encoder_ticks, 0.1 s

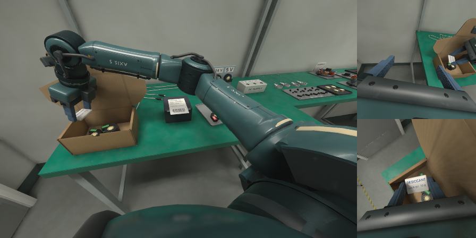R joints 97 7 -79 71 -94 79 14, 552 79 125, 27 32 -91, 78 -63 1, 56. L joints 83 77 -58 99 -76 57 -12, 545 341 232, 72 -48 -50, -56 -83 -1, 110. Torso joints 252. Base. Head -31 40. Camera 102 -43 369, 66 -39 -65, -51 -86 0
3148,2124,1146,2860,981,2951,2213,56,2996,2921,1389,3179,1183,2693,1907,110,252,0,0,2048,1699,2507

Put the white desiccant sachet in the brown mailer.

3133,2131,1137,2875,970,2937,2220,54,2996,2921,1389,3178,1184,2693,1907,110,251,0,0,2048,1700,2507
